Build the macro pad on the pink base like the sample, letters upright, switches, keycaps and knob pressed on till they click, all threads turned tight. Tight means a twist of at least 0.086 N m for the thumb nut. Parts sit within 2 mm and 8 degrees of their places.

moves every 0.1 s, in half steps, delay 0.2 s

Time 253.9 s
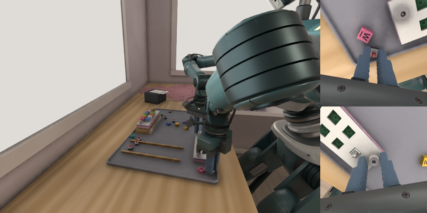C520 R542590418500600499419501559022e543525494 L541595364501600500577499564013e528506298

R500500500498384501500
R500500500500384500500
R501500502500382500500
R501500502499382503500
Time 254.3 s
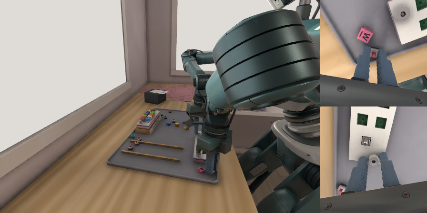C520 R542590418501600499404500474022e541519493 L541595364501600500577499564013e528506298

R500500500498384501500
R500500500500382500500
R500500500500384500500e493474492
R500500500498384501500
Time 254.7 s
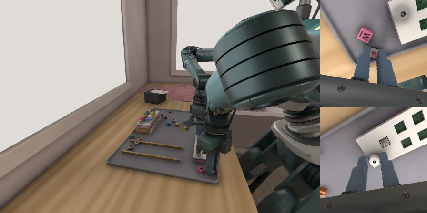C520 R542590419501600499461500408022e540515492 L541595364501600500577499564013e528506298

R497500499498384501500
R500500500501382502500
R500500500499382503500
R500500500498392501500
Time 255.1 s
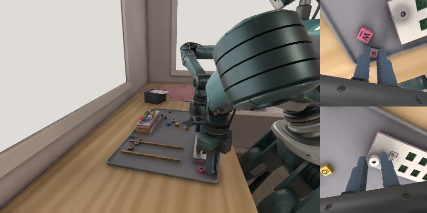C520 R542590419501600500547499411022e539511490 L541595364501600500577499564013e528506298

R498500501500432500500
hold
R500500500
R500500500500500500500
